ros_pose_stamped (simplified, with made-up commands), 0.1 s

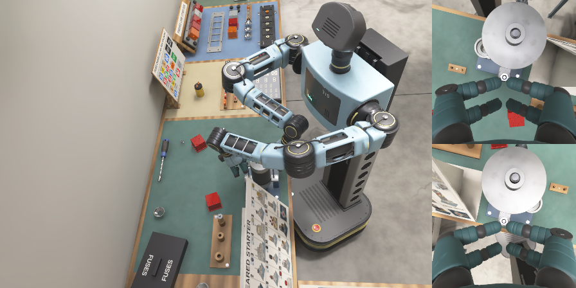R 324 41 957, 29 -8 -95, -28 -96 0, 5, tips 19 -11 109, 19 11 109, -19 11 109, -19 -11 109. L 450 -20 957, -30 8 -95, 28 96 0, 5, tips 19 11 109, 19 -11 109, -19 -11 109, -19 11 109. Base. Camera 696 677 2124, -14 -59 -80, -89 42 -16
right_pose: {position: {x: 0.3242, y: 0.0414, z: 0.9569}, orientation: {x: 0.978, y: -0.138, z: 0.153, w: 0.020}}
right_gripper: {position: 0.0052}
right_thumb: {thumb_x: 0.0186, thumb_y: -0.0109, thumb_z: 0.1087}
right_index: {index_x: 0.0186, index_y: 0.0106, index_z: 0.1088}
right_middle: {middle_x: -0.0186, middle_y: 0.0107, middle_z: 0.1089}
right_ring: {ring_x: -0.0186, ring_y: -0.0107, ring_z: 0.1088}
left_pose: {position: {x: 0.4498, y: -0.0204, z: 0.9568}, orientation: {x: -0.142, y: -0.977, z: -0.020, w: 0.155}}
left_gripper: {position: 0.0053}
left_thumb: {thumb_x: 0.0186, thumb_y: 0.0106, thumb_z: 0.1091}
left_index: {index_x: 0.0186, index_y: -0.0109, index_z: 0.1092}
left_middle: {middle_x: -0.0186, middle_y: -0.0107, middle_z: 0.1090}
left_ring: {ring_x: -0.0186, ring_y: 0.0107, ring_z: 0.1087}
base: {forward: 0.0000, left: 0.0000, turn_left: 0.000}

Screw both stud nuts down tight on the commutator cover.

right_pose: {position: {x: 0.3244, y: 0.0353, z: 0.9566}, orientation: {x: 0.987, y: 0.000, z: 0.158, w: -0.002}}
right_gripper: {position: 0.0000}
right_thumb: {thumb_x: 0.0186, thumb_y: -0.0066, thumb_z: 0.1087}
right_index: {index_x: 0.0186, index_y: 0.0063, index_z: 0.1088}
right_middle: {middle_x: -0.0186, middle_y: 0.0060, middle_z: 0.1087}
right_ring: {ring_x: -0.0186, ring_y: -0.0062, ring_z: 0.1088}
left_pose: {position: {x: 0.4508, y: -0.0154, z: 0.9573}, orientation: {x: -0.005, y: -0.987, z: 0.002, w: 0.161}}
left_gripper: {position: 0.0000}
left_thumb: {thumb_x: 0.0186, thumb_y: 0.0064, thumb_z: 0.1091}
left_index: {index_x: 0.0186, index_y: -0.0065, index_z: 0.1092}
left_middle: {middle_x: -0.0186, middle_y: -0.0057, middle_z: 0.1090}
left_ring: {ring_x: -0.0186, ring_y: 0.0057, ring_z: 0.1087}
base: {forward: 0.0001, left: 0.0000, turn_left: 0.000}
